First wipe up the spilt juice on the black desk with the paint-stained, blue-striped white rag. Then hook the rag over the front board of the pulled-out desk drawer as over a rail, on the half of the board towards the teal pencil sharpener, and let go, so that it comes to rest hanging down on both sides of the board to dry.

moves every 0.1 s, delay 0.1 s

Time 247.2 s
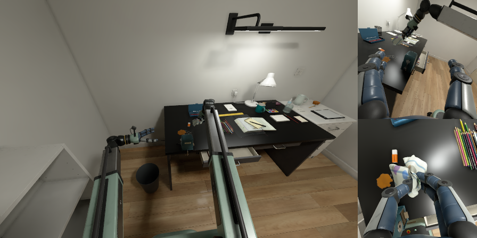C536 R549652457502589545599504488000t500493647i512505647m488505649e546600404 L456638396594507533533475409126t500575645i512426647m488426647e408631354

hold
hold
hold
hold
hold
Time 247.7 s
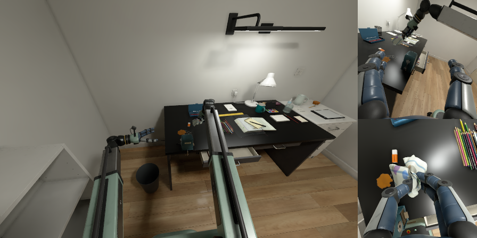C536 R549652457502589545599504488000t500493647i512505647m488505649e546600404 L456638396594507533533475409126t500575645i512426647m488426647e408631354

hold
hold
hold
hold
hold
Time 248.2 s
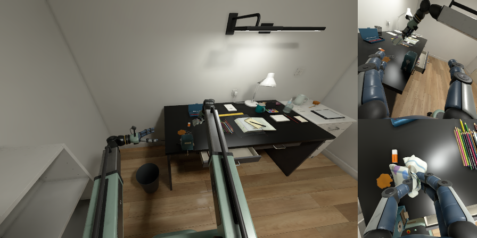C536 R549652457502589545599504488000t500493647i512505647m488505649e546600404 L456638396594507533533475409126t500575645i512426647m488426647e408631354

hold
hold
hold
hold
hold
